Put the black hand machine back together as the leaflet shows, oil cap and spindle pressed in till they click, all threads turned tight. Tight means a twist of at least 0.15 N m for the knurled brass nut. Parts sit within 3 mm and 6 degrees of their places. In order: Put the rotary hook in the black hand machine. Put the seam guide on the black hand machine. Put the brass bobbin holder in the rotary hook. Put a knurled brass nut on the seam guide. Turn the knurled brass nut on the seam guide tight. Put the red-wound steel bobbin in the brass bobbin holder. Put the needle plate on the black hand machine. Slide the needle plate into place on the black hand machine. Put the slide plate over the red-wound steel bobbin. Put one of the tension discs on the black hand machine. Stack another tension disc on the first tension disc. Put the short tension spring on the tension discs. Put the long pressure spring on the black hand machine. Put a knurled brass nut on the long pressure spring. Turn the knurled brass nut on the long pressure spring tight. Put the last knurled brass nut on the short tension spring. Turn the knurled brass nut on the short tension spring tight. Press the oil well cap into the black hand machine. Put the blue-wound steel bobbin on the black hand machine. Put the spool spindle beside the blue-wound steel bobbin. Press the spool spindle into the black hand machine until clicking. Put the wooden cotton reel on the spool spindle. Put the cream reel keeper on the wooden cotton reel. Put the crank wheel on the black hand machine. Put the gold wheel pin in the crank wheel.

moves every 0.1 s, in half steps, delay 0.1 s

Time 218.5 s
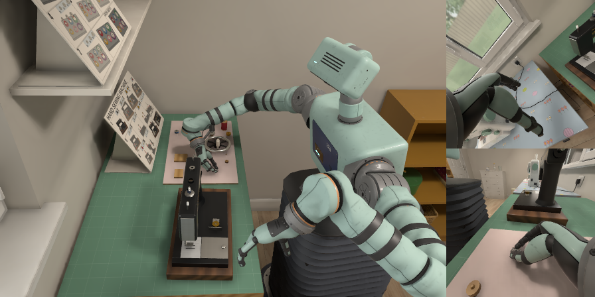C536 R499736535565575486479500402001t513529605i513549606m505537557e539682586 L527656368500600500598500518081t513510603i518411604m503410605e608644338

R507486498506500535500
R507490498506500535500
R507494498508500536500
R507496501507500538500
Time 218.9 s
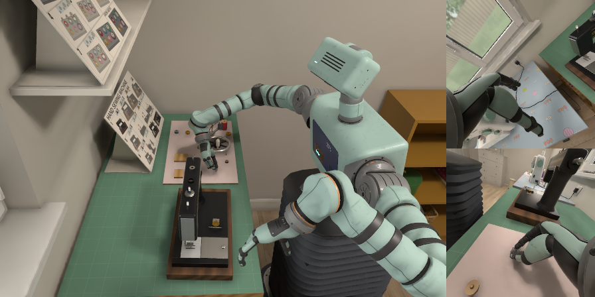C536 R499734535544590491479500402001t513529605i513549606m505537557e546678592 L527656368500600500598500518081t513510603i518411604m503410605e608644338

R507496501505500537500
R508496499506500535500
R508496499508500536500
R507496498507500538500
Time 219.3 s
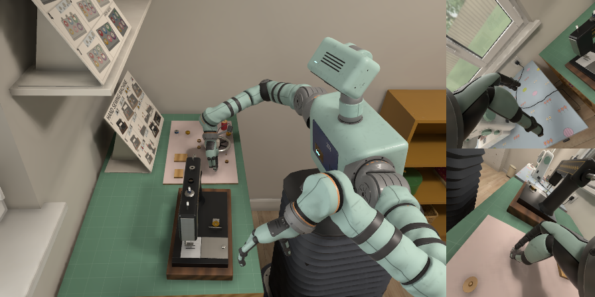C536 R499734535517598497479500402001t513529605i513549606m505537557e554675598 L527656368500600500598500518081t513510603i518411604m503410605e608644338

R507498498505500537500
R508498499508500536500
R508500499508500536500
R508500499506500535500
